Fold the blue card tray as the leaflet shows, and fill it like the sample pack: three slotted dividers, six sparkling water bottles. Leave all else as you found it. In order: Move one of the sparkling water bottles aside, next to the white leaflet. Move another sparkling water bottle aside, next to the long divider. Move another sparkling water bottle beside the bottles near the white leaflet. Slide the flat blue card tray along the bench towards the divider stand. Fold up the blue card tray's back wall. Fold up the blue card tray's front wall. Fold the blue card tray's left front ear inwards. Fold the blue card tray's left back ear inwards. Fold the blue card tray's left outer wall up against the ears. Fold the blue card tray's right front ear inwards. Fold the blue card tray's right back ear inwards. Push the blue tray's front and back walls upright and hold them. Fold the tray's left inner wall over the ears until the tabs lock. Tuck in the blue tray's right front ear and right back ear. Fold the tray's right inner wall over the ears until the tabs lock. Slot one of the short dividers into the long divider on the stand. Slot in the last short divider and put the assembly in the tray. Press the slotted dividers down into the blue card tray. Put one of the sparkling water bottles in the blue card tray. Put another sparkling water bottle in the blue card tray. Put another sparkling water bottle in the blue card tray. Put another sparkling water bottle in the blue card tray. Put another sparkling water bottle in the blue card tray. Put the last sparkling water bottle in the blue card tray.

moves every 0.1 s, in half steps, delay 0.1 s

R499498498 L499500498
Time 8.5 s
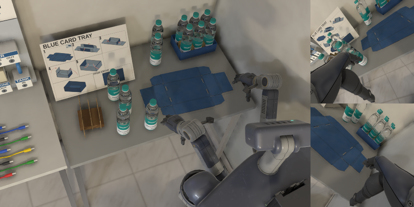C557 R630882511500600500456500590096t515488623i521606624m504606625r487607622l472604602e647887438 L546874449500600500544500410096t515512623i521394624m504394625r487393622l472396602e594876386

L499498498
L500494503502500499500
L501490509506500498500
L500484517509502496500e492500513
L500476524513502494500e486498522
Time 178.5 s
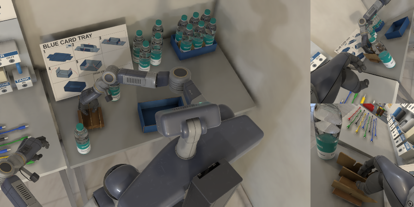C557 R448893486503599488402500479015t515532624i524562626m506562626r490540566l478539560e548836491 L407865420516593534461537416026t515474624i523433625m506433625r490460566l478461559e431842323

Rt500505500i500493499m500494499
Rt500504500i500494500m500494500
Rt500504500i500495500
Rt500505498i499498499m500499499
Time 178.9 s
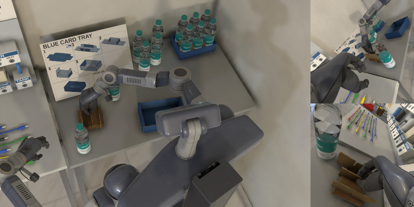C557 R448893486503599488402500479001t515537625i524554626m506554625r490540566l478539560e548836491 L407865420516593534461537416026t515474624i523433625m506433625r490460566l478461559e431842323

R503500498t501516494i498494497m500495496r500500497l501500498
Rt503525488i497489494m499490493
Rt503526487i497487493m499488493r500500497l501500497
Rt503526488i497486494r500500497
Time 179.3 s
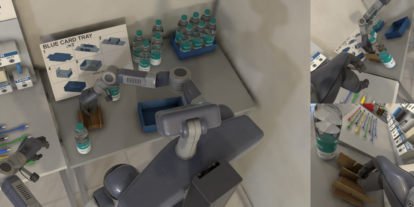C557 R448893486503599488402500479000t515540624i524553625m506553625r490540564l479539558e548836491 L407865420516593534461537416026t515474624i523433625m506433625r490460566l478461559e431842323

Rr500500497l501500498
Rr500500497l500500498
Rr500500497l500500498
hold
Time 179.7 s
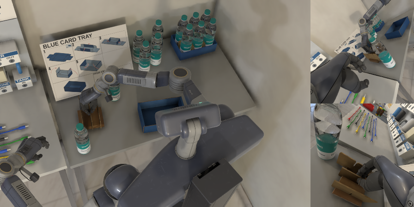C557 R448893486503599488402500479000t516540624i525552625m507553624r490540561l479539556e549836491 L407865420516593534461537416026t515474624i523433625m506433625r490460566l478461559e431842323

Rr500501497l500501498
R504496499
R504482499
R503464500r500501499l500501498
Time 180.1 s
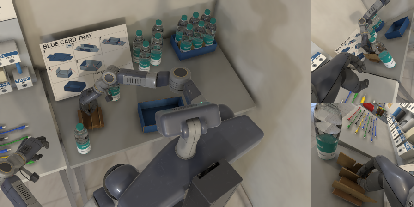C557 R448893486503599488402500479000t516540624i526552625m507553624r490541558l478540553e549836491 L407865420516593534461537416026t515474624i523433625m506433625r490460566l478461559e431842323

R502442499
R502426499e499462506
R503420498500502500500t503526488r500501499e497454507
R502424496500506500500e503458505
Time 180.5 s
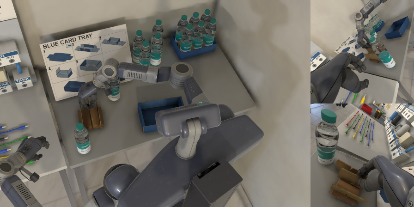C557 R448879486503599488402500480000t516540624i525552625m507553624r490542557l478541551e549830492 L407865420516593534461537416026t515474624i523433625m506433625r490460566l478461559e431842323

R499452496500518500500e508468504
R498482494500532500500e511476505
R497496492500536500500e505476504
R496498491498536501500e504474502
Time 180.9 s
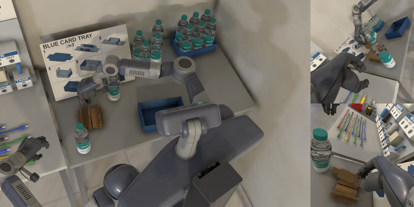C557 R447871485501599488400500497000t516540624i525552625m507553624r490542556l478541551e551822494 L407865420516593534461537416026t515474624i523433625m506433625r490460566l478461559e431842323

R498500490498538501500
R498498490500538500500
R496500491500538500500
R496500491500538500500
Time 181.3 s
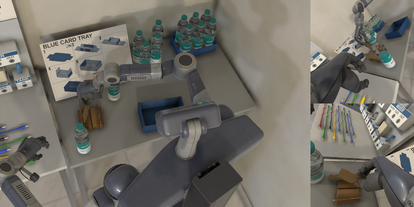C557 R446871483497599488403500525000t516540624i525552625m507553624r490542556l478541551e551816494 L407865420516593534461537416026t515474624i523433625m506433625r490460566l478461559e431842323

R496498491500538500500
R496498491500538500500t504526488i495486493r499501500e476472487
R498500490500538500500e472474485
R498498490500538500500e472484485
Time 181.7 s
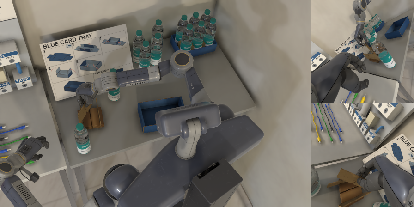C557 R444871481494599489413500549000t516540624i526551625m508553624r490542556l478541551e547810492 L407865420516593534461537416026t515474624i523433625m506433625r490460566l478461559e431842323

R496500491500538500500e468488483
R496500491500538500500e467490481
R496498491501536502500e463494479
R498500490500536500500e465494478
